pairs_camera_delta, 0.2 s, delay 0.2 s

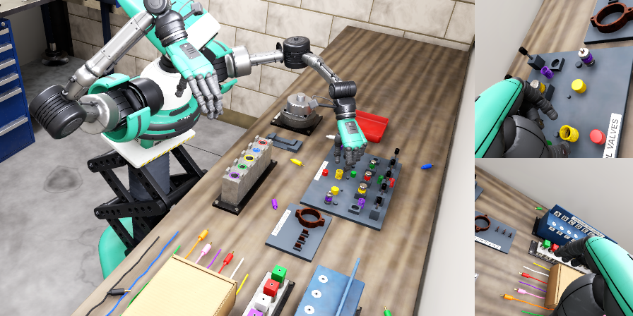R -88 -126 1052, -7 82 57, 78 40 -48, 96, tips 15 -12 123, 21 106 124, 4 106 125, -13 107 122, -28 104 102. L 312 19 1415, -8 81 58, -32 -57 76, 19, tips 15 -23 124, 15 -71 125, 7 -43 74, -10 -40 66, -21 -39 60. Base. Camera 1744, 7 -82 -57

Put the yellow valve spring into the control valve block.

R: position x=+0 y=+0 z=+0 thumb thumb_x=+0 thumb_y=+0 thumb_z=+0 | L: position x=+0 y=+8 z=+5 rotation rx=-0.2 ry=+0.3 rz=-0.4 grip=-1 thumb thumb_x=+0 thumb_y=+0 thumb_z=+0 index index_x=+0 index_y=+0 index_z=+0 middle middle_x=+0 middle_y=+0 middle_z=+0 ring ring_x=+0 ring_y=+0 ring_z=-1 little little_x=+0 little_y=+0 little_z=+0 | base forward=+0 left=+0 turn_left=+0.0
